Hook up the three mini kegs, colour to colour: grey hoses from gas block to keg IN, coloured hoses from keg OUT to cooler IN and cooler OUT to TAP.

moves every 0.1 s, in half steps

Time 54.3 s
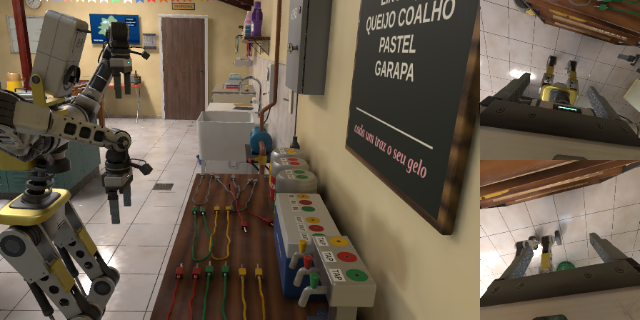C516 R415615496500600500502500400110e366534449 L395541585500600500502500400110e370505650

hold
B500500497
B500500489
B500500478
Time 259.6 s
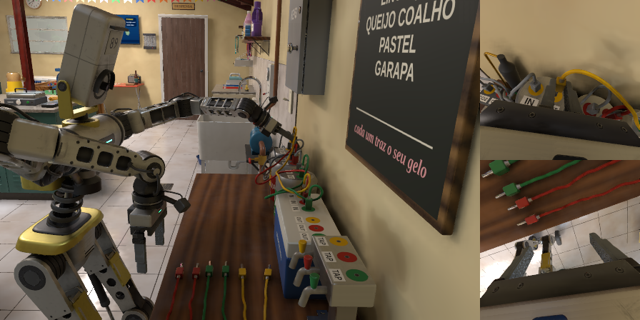C516 R449615438500600500488500401110e395534399 L551579591584552511514499401017e445555624

L498510501
L498514501
L500518500
L501516502
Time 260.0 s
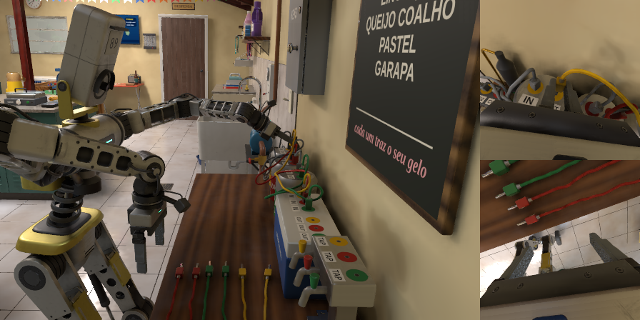C516 R449615438500600500488500401110e395534399 L551582591586551511514499401017e444556625

L505512502
L510512502
L507516501499500503500
L503522501499500503500
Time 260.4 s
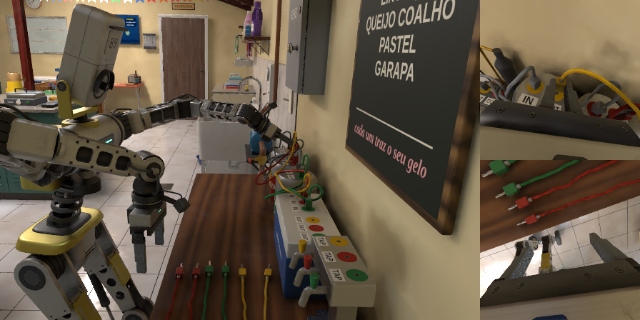C516 R449615438500600500488500401110e395534399 L552584591585552511514499401017e445556625

L501530502
L501538502500498504500
L501544502500498509500
L501550502
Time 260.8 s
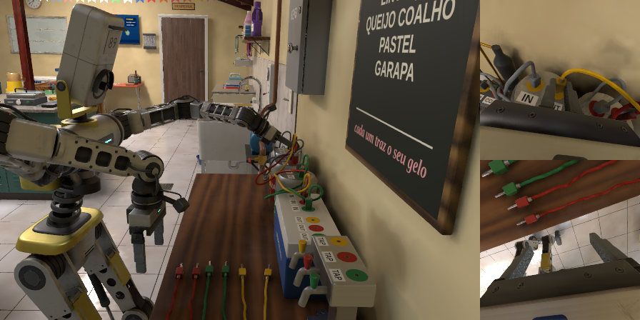C516 R449615438500600500488500401110e395534399 L551586591585551512514499401017e445558625

L502560504499500512500
L502568504499500516500
L502572504498500519500
L503574505
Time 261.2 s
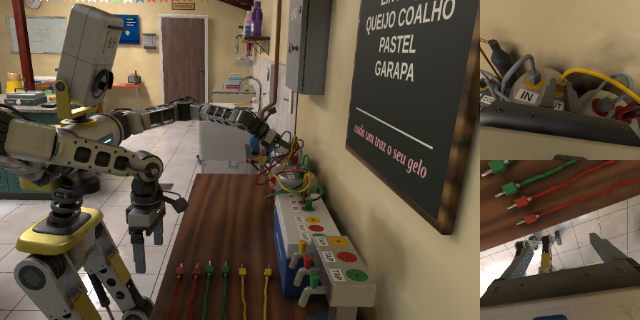C516 R448615438500600500488500401110e395534399 L551589591585551512514500401017e445559625

L502572504498498514500
L500568504498498510500
L502552504498500510500
L501532502497500508500e498498501
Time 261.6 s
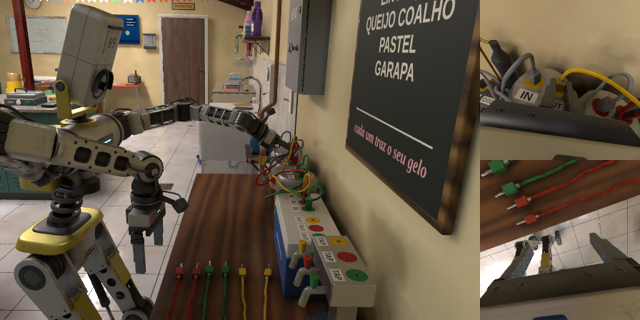C516 R448616438500600500488500401110e395534399 L551589591586549512514500401017e445560625

L501512502497500504500e498494501
L500496500497500499500e494496505
L500492500e496500504
Le500498500
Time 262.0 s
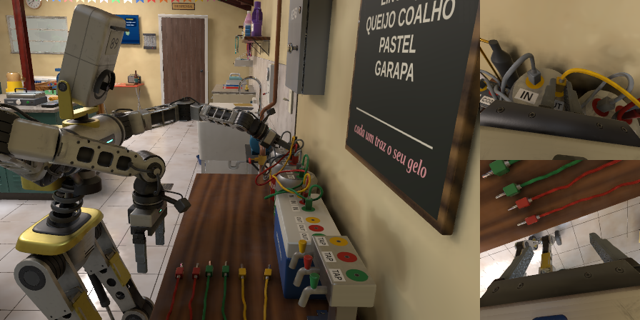C516 R449615438500600500488500401110e394535399 L551589591586549512514499401017e444559626

L500492500498500496500
hold
hold
hold
L498498501500500500500
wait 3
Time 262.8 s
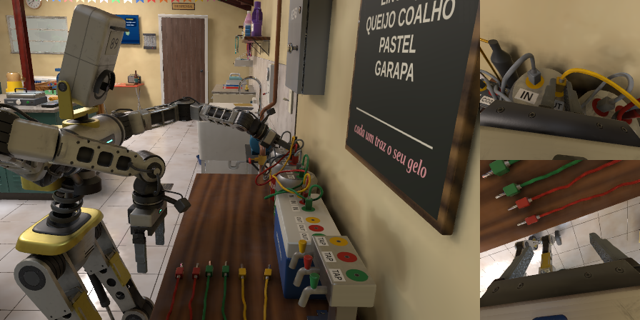C516 R449615438500600500488500401110e394535399 L551589591586549512514499401017e444559626

L498498501500500500515
hold
L497504499
hold
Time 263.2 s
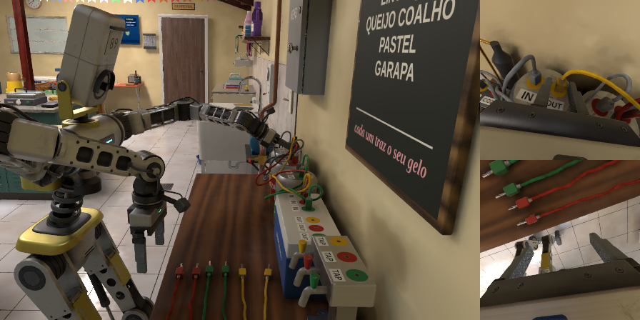C516 R449615438500600500488500401110e394535399 L551589592586549512514499401032e444559626

L497502499500500500500
L489494496499500498500
L475484494
L455478495500498500500
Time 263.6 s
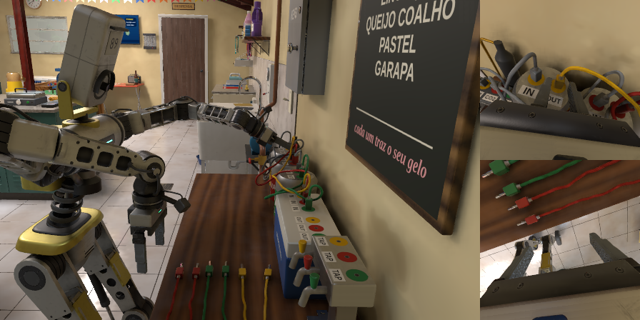C516 R449615438500600500488500401110e394535399 L547586591587548512514499401032e442559627

L437474495500494500500
L423470493500490500500
L416470492500486500500
L412474494500484500500e475488517
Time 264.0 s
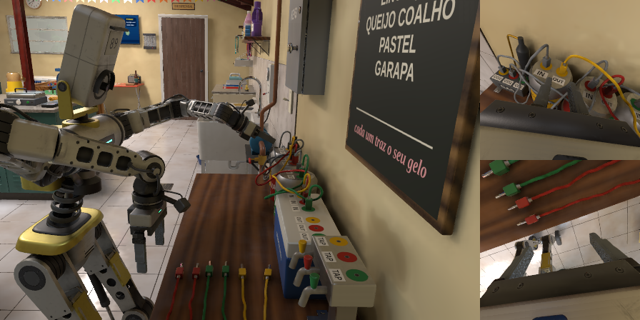C516 R449615438500600500488500401110e394535399 L529580589586548519522498403032e436558633

L410478498500484500500e474484515
L408484499500484500500
L411492501501484502500
L423494502501486502500
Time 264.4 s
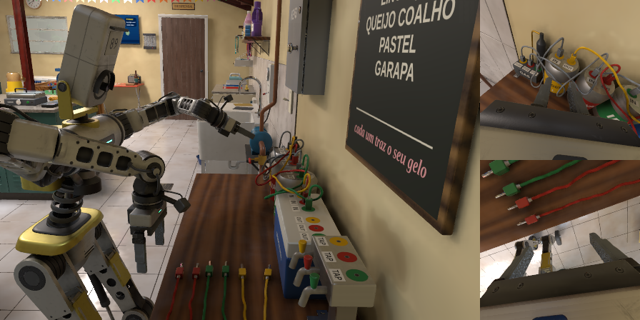C516 R449615438500600500488500401110e394535399 L510577589583548529533499406032e430556636

L440496501500488500500
L460498500500492500500
L479500502
L492500502
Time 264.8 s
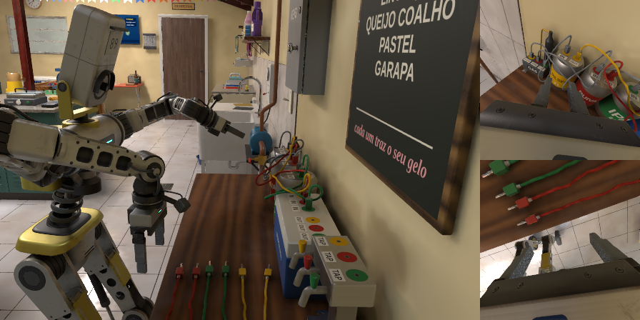C516 R449615438500600500488500401110e394535399 L502576589582547533538499407032e429556637

hold
hold
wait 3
R505500497501498497500
R516498492500496491500
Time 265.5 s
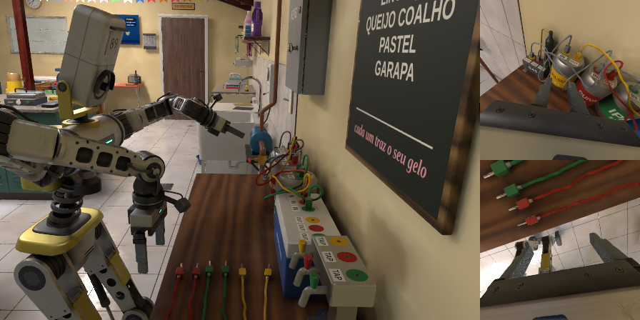C516 R450615438502600500489500401110e394535399 L502576589582548533538499407032e429556637

R529496486501494484500e489502496
R544492481499492476500e484504495
R554486473498490470500e479508493
R565480468498484463500e472512489
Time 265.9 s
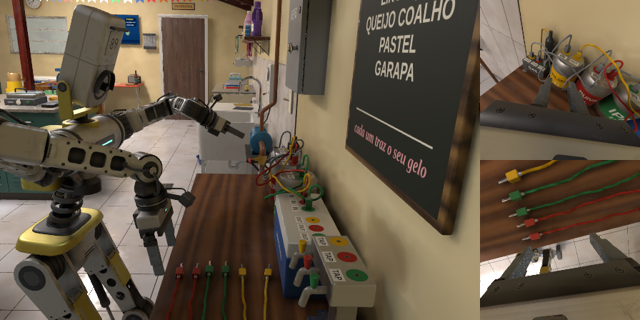C516 R460613433521598501497501400110e391536398 L502576589582548532538499407032e429556637

R573472462496480455500e470516488 L500498500500498500500
R579464457491478451500e467520487 L500500500
R582452453487474446500e467524487
R581440451481470443500e466532485
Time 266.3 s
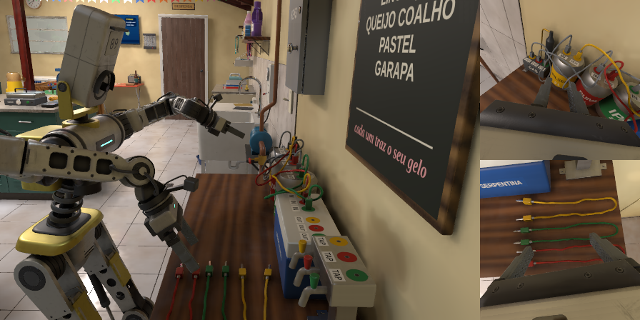C516 R478604423557582501515491402110e384540395 L502576589581548533538499408032e429556637

R578430450474466439500e466534485
R572424456469464437500e469540486
R562416463461462434500e469546486
R549414473454460434500e471552487
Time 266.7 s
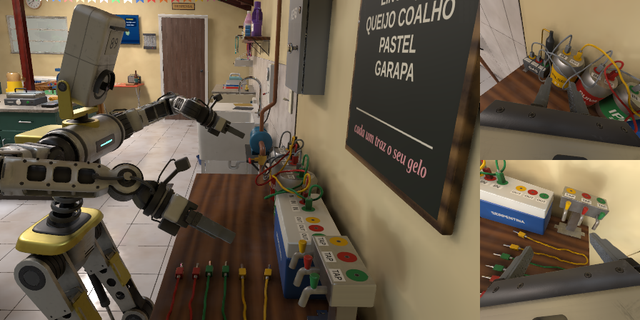C516 R493586414588547506529455416110e377549392 L502576589581548533538499408032e429555637

R537416489449458434500
R524420504443458434500
R512428521439460434500
R502442537435460436500
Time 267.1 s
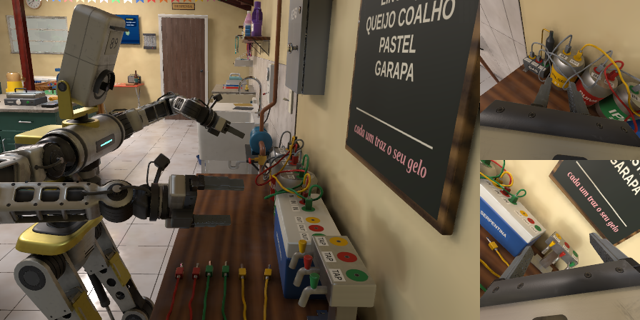C516 R497569416597505525516412455110e373561390 L502576589581548533538499408032e429556637

R496460551431460438500
R489476563431460441500
R483494575432460444500e530550501
R483510582432460449500e535538503
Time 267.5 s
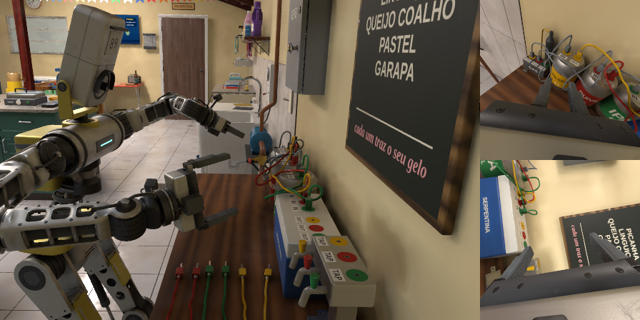C516 R495566431581486557479402506110e378574389 L502576589581548533538499408032e429556637

R482524585432460453500e540534505
R481540583434460457500e546528507
R479550579435458458500e548520507
R481560574435456463500e551512508
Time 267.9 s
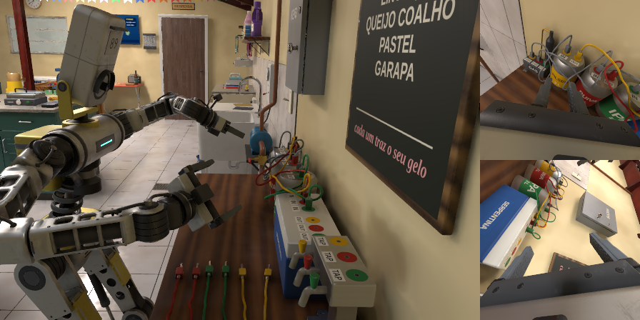C516 R490575450555499583442428538110e388580391 L502576589581548533538499408032e429556637

R481568565435456467500e552506510
R481570552437458471500e550500511
R485572537438460473500e548496512
R486568522441460476500e548488512
